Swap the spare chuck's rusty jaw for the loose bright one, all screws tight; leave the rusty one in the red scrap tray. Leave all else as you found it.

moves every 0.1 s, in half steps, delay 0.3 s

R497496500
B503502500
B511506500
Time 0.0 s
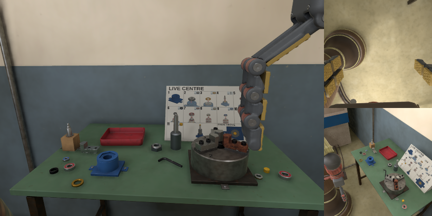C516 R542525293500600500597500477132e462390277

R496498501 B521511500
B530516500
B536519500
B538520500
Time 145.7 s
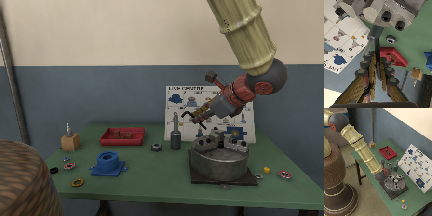C516 R526556407457565562441532426007e487436333

R452536519444506479500
R465544513452510469500
R476554508459514461500
R486568505470514460500
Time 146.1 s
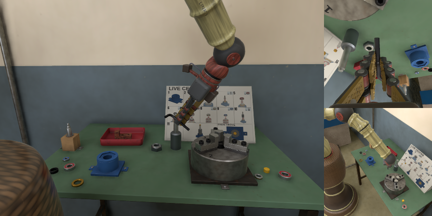C516 R514561412460588528442500418007e477430346

R491580502480514463500
R494586499489510471500
R496582498494506479500
R498564497
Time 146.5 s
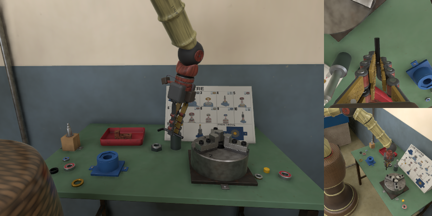C516 R510574414487599504434494425007e468432357

R498540497
R498516497502502499500
hold
hold
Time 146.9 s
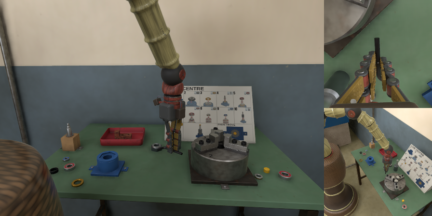C516 R509590415499600500431500428007e468439362

R497508500
R497522500
R496528498
R496524498
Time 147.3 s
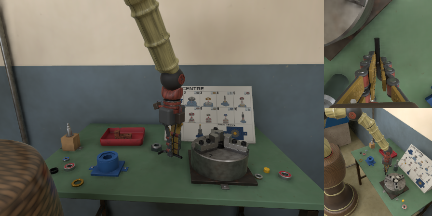C516 R509591414500600501430500428007e469440363

R496518498
R499510498500500500513
R499502498
hold
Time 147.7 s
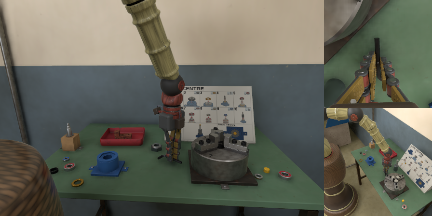C516 R509598414499600500430500428007e470445365

hold
hold
hold
hold
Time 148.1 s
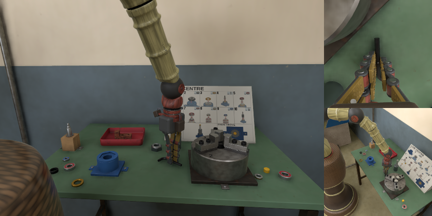C516 R509599414499600500430500428009e470445365

hold
hold
hold
R499486498
R499470498502500499540
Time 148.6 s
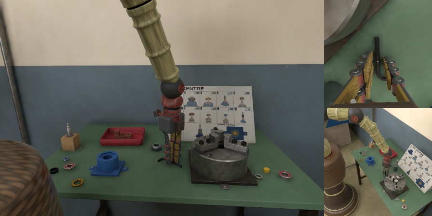C516 R509599414499600500430500428020e470445365

R497446500502500499540
R497428500500500500540
R497418500500500500540
R499418498498500501540
R499422498498500501540
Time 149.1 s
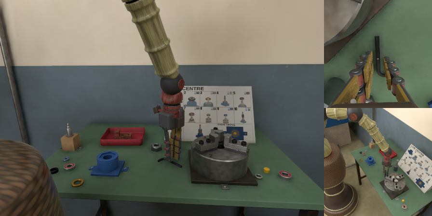C516 R509592414500600501430501428020e468438362

R499430498500500500534
R499446498
R497466500
R496484498
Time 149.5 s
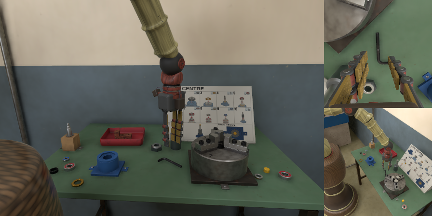C516 R509573414500600501430501428054e464428357

hold
R499496498
hold
hold
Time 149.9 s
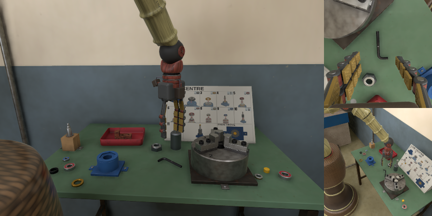C516 R509569414500600501430500428070e463425356

hold
hold
hold
hold
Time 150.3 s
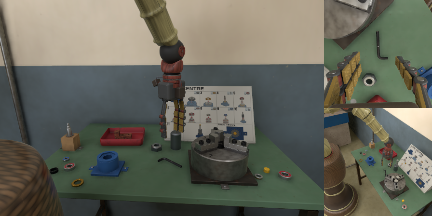C516 R509569414500600501430500428070e463425356

hold
hold
hold
hold
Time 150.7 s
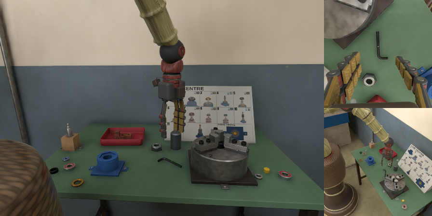C516 R509569414500600501430500428070e463425356

done
